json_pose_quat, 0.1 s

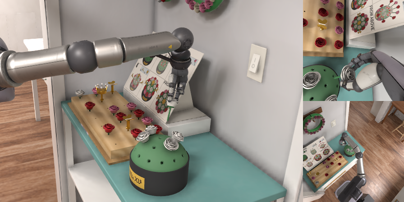R 571 -331 1072, -34 -27 -90, 62 65 -43, 34, tips 13 13 105, 20 59 105, 5 61 106, -8 36 47. Base. Camera 35 -1230 1503, 42 82 -39, 89 -45 3
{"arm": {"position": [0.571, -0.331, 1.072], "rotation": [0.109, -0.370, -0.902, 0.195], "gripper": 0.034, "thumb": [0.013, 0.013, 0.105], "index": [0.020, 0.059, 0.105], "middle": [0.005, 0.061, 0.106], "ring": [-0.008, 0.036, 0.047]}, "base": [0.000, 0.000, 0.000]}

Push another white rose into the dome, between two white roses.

{"arm": {"position": [0.561, -0.355, 1.047], "rotation": [0.112, -0.369, -0.898, 0.211], "gripper": 0.019, "thumb": [0.013, 0.026, 0.103], "index": [0.019, 0.053, 0.104], "middle": [0.005, 0.053, 0.103], "ring": [-0.008, 0.035, 0.047]}}
